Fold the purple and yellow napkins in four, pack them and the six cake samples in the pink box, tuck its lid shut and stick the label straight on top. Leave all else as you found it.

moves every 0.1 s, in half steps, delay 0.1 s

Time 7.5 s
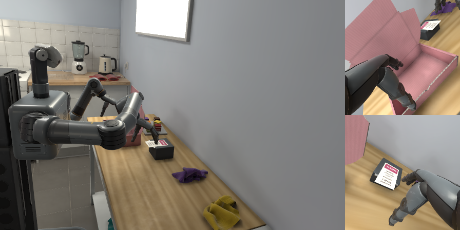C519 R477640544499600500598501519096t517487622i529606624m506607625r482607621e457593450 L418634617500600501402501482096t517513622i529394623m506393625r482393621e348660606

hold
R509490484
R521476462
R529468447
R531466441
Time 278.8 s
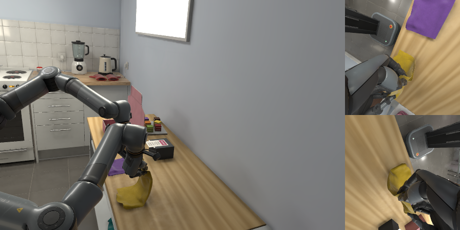C519 R486634460539555574440576476000t515542624i524552625m506553627r487548621e448609355 L477631486580558486560424525000t517458623i524445624m506448625r487452621e373563519

R491500497 L491500497 B505500500
R489502495 L488500496 B506500500
R484500494 L484498494e490490499 B508500500
R480500492 L481498493e488488501 B510500500
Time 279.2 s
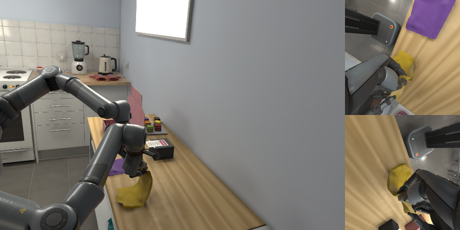C519 R486633460539554574440576476000t515542624i524552625m506553627r487548621e449609354 L477631486580558486560424525000t517458623i524445624m506448625r487452621e374562521

R479502490 L480500492 B512500500
R479500490 L477502491 B513500500
R477500491 L476500489 B513500500
R473500489 L473498489 B514500500
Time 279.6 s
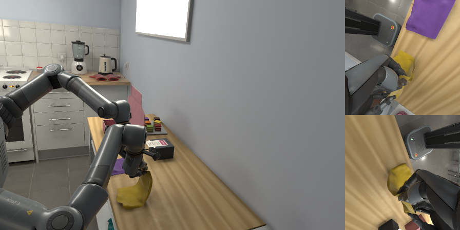C519 R486634460539555574440576476000t515542624i524552625m506553627r487548621e453610353 L477632486580558486560424525000t517458623i524445624m506448625r487452621e375560524

R472500487 L471498488 B515500500
R472500487 L471500488 B516500500
R472500487 L471502488e482488502 B516500500
R471500488 L471500488 B516500500
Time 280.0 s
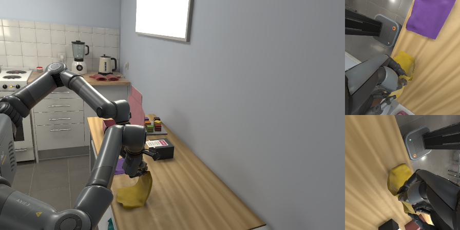C519 R486634460539554574440576476000t515542624i524552625m506553627r487548621e458610351 L477631486580558486560424525000t517458623i524445624m506448625r487452621e377559528

R471500488 L470498487 B516500500
R470500487 L471500488 B516500500
R471500488 L473500489 B516500500
R473500489 L473500489 B515500500
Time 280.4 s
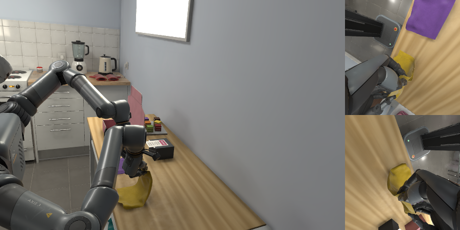C519 R485634460539554574440576476000t515542624i524552625m506553627r487548621e463610350 L477631486580558486560424525000t517458623i524445624m506448625r487452621e379557532

R475500488 L473500489 B514500500
R476500489 L474500491e486492500 B513500499
R477500491 L477500491 B512500499
R480500492e497492488 L480500492 B511500500
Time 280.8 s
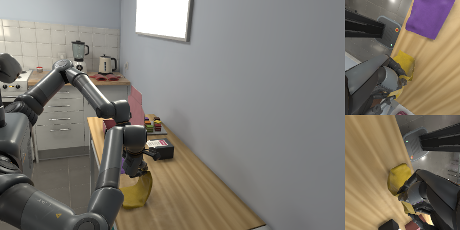C519 R486634460539555574440576476000t515542624i524552625m506553627r487548621e468610350 L477631486580558486560424525000t517458623i524445624m506448625r487452621e382556535

R483498492 L483500492 B509500500
R487498494 L484498494 B508500500
R487500494 L488498496 B506500500
R491500497 L491500497 B505500500
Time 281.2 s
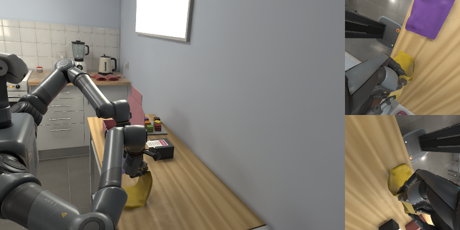C519 R486634460539555574440576476000t515542624i524552625m506553627r487548621e471609349 L477631486580558486560424525000t517458623i524445624m506448625r487452621e383556537

R496498498
R497498499 L497500499 B501500500
R497500499
hold
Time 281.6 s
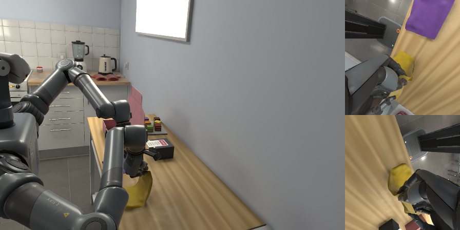C519 R486634460539555574440576476000t515542624i524552625m506553627r487548621e472609349 L477631486580558486560424525000t517458623i524445624m506448625r487452621e384556538

hold
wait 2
R516512506497500507500 L516514506497500507500
R532524512494502513500 L532528512494500513500
R542532516491502516500 L543534514494500516500
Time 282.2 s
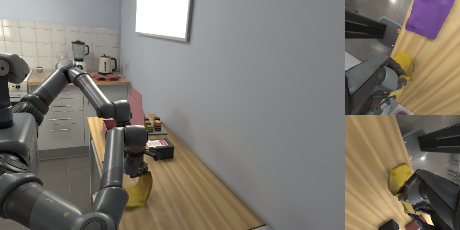C519 R487634460538556574438575475000t515542624i524552625m506553627r487548621e472610350 L478632486579560485561425526000t517458623i524445624m506448625r487452621e385556538

R540532517491502516500 L543534514494500516500
R537530516491502516500 L538532513494500516500
R536528514493502514500 L535530513494500516500e550524486
R538528513493502514500 L537532512494500516500e549524484
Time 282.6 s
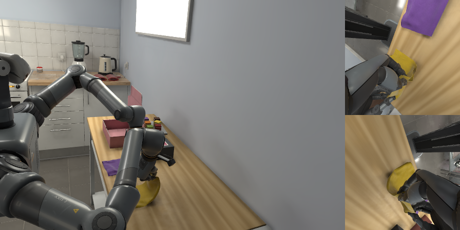C519 R495642464532565569429565472000t515542624i524552625m506553626r487548621e475612357 L487640489571568482570435529000t517458623i524445624m506448625r487452621e397562536

R538530513493500514500 L538532513493500514500e548530485
R536530514494500513500 L536530514494500513500
R533530514494500513500 L534530516494500513500
R533528514494500513500 L535528513494500513500
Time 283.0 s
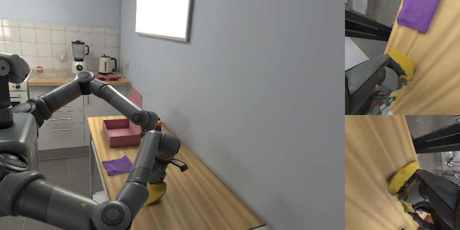C519 R503649467524571566423555469000t515542624i524552625m506553626r487548621e477614366 L495647492562575479577445531000t517458623i524445624m506448625r487452621e407568532

R535530513494502513500 L535530513494500513500
R529528512494502513500 L531526511496500512500
R526522509495500511500 L526524509495498511500e531542484
R523520509497500509500 L523520509496498508500e529542486
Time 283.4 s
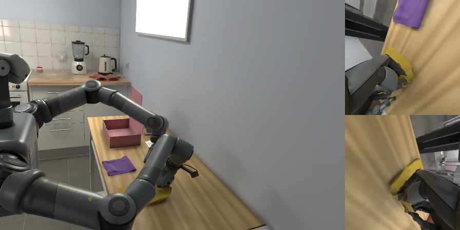C519 R511655469517576563417545467000t515542624i524552625m506553626r487548621e478615375 L502654495554580475583455533000t517458623i524445624m506448625r487452621e416577528

R521520510497500509500 L522522512497500509500
R524520511496500508500 L524520511497500509500
R524520508496500508500 L523520509496500508500m500511495e525542476
R513512506 L513512506e516532487
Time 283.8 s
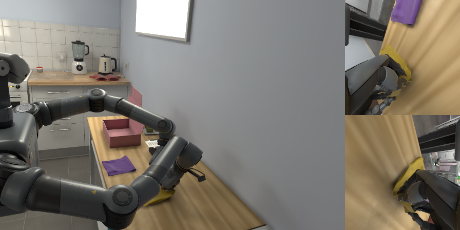C519 R515660471511579560414538466000t515542624i524552625m506553626r487548621e478614384 L507659497548583473586462535000t517458623i524445624m506448625r487452621e423586523

L503504501501500502500e507514496
L499498498e500502500
Le500498500
hold
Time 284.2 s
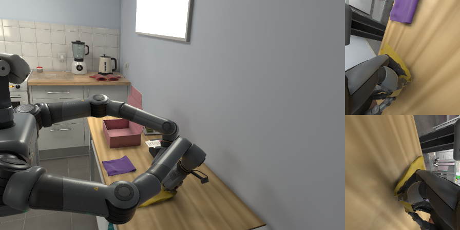C519 R517661472510580560413536466000t515542624i524552625m506552626r487548621e478614387 L509660498546584472586464535000t517458623i524445624m506448625r487452621e425590521

hold
hold
Rt506535483 Lt504472486
R502500499t505526488i499484493m500491494r500502500 Lt503479491i499513495m500507496r500498500
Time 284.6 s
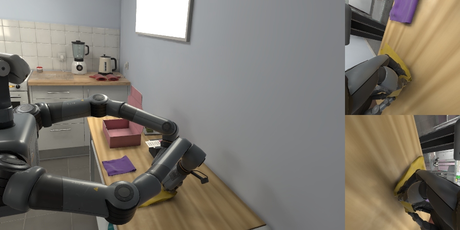C519 R517662472510580560413536466000t515542624i524552625m506552626r487548621e478614387 L509660498546584472586464535000t517458623i524445624m506448625r487452621e425590521

Rt503509496i500496498m500498497r499506500 L500500500t501494497i500505498m500500498r499494500
Rt502497499i500505499m500504498r499507500 Lt500504500i500499500m500495499r499493500
Rt502495499i501508500r499507500 Lt500506501i500499500m500495500r499492500
Rt502495500i500505499m500504499 L500500500t500506501m500496500
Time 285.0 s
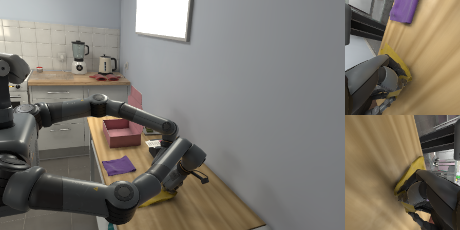C519 R518662472510580560413536466000t515541624i524553625m506554625r487553621e478614387 L509660498546584472586464535000t517459622i524445624m506446624r487448621e425590521

Rt501496500m500502500 Lt500504501
Rt500499500i500499499 Lt500501500m500499500
Rt500499500i500501500m500501500r500502500 Lt500501500i500498500m500499500r500498500
Ri500501500 L500500500
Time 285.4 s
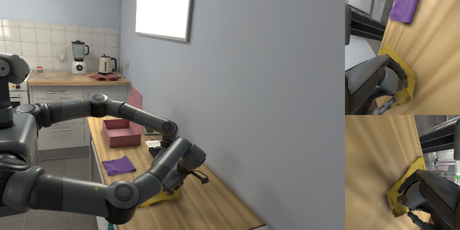C519 R517662472510580560413536466005t517536623i524558624m506557624r487557621e478614387 L509660498546584472586464535005t516464623i524444624m506443624r486443621e425590521

R501500502t500497500i500502500m500503500r500503500 Lt500503500i500497500m500497500r500497500
Lm500498500
Rt500496500i500503500m500503500r500504500 L503502501t500503500i500497500m500497500r500497500
R503500501t500497500i500503500m500503500r500504500 Lt500503500i500496500m500497500r500497500
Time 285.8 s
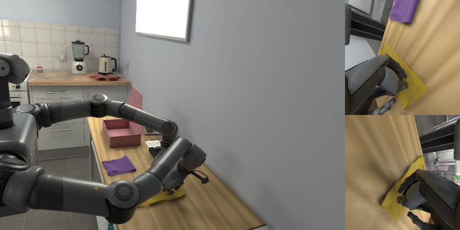C519 R518662472510580560413536466009t517534623i525559624m506560624r486559621e477614388 L509660498546584472586464535009t516466623i525441624m506440624r486440621e425590521

Rt500497500i500504500m500503500 L503500501t500503500m500497500
R503500501t500496500i500504500m500504500r500504500 Lt500504500i500495500m500496500r500496500
R503500501 L503500501i500497500
R503500501t500495500i500505500m500505500r500505500 Lt500505500i500495500m500495500r500495500
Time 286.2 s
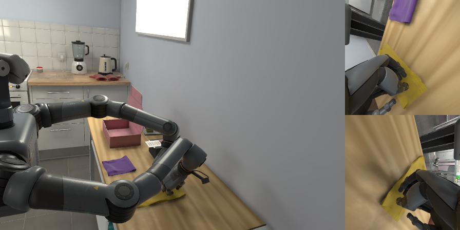C519 R518662472510580560413536466016t517530623i525563624m506563624r486563621e477614388 L509661498546584472586464535016t516470623i525437624m506437624r486437621e425590520

R503500501t500497500i500503500m500503500r500503500 L503502501t500503500i500497500m500497500r500497500
R507502503t500497500i500503500m500503500r500503500 L507502503t500503500i500497500m500497500r500497500
R511502505502500499500t500498500 L511500505m500498500
R512500507 L513500506501500497500
